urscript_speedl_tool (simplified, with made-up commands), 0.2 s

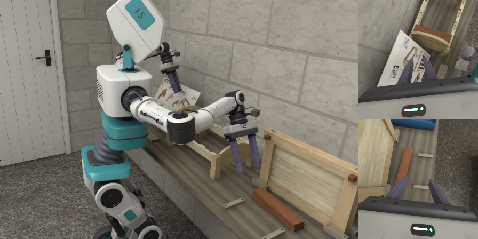R 284 555 984, 24 90 -36, -85 2 -52, 74. L 11 463 1682, 37 91 -20, -48 1 -87, 34. Base. Camera 731, 2 36 93, 100 -4 0

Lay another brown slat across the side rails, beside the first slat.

right: speedl(in_tool([0.073, 0.027, 0.105, -0.21, 0.02, 0.31]), a=5)
right: rq_move(108)
left: speedl(in_tool([0.000, 0.000, 0.000, 0.00, 0.00, 0.00]), a=5)
left: rq_move(188)
set_base([0.000, 0.000, 0.00])
